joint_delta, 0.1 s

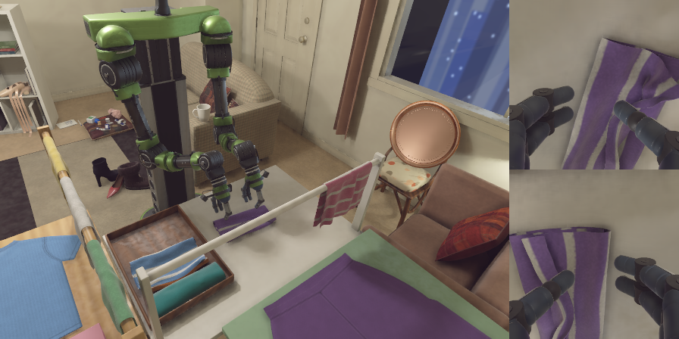R joints -21 11 103 -14 -76 -157, 563 -58 63, 1 3 -100, -100 4 -1, 39, tips 0 -28 145, 12 28 146, -12 28 146. L joints -18 12 102 -13 -75 -160, 577 86 62, 1 -2 -100, 100 5 1, 39, tips 0 28 145, 12 -28 146, -12 -28 146. Torso joints 551. Base. Camera 1386 -563 1004, -63 50 -59, 60 80 5

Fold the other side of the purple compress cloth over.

R505506476509528506492t500504500i500496500m500496500 L500510469497529532496t500498500i500501500m500501500 B500500500
